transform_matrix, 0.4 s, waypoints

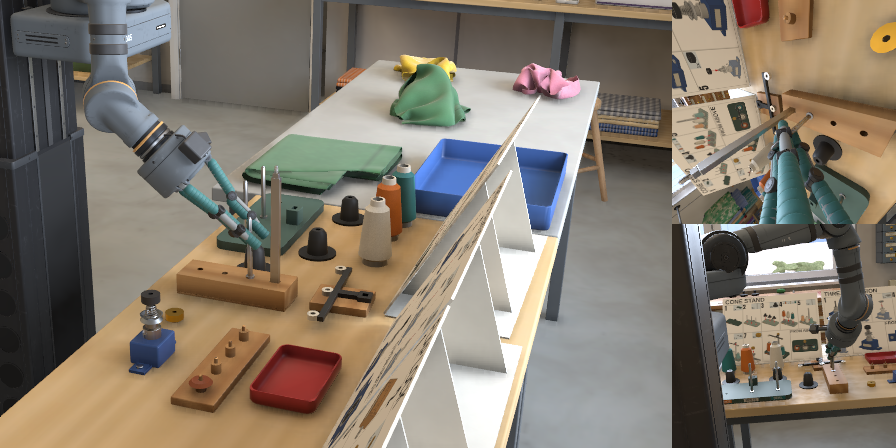R 552 -367 99, 72 14 -68, -48 -61 -63, 13. Base. Camera 1075 -1656 682, -27 89 -37, 95 30 3
matrix: 0.506 -0.479 0.717 0.552 -0.780 -0.609 0.144 -0.367 0.368 -0.632 -0.682 0.099; gripper: 0.013
base: 0.000 0.000 0.000

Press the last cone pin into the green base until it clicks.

matrix: 0.518 -0.470 0.715 0.552 -0.772 -0.617 0.155 -0.361 0.368 -0.632 -0.682 0.129; gripper: 0.000
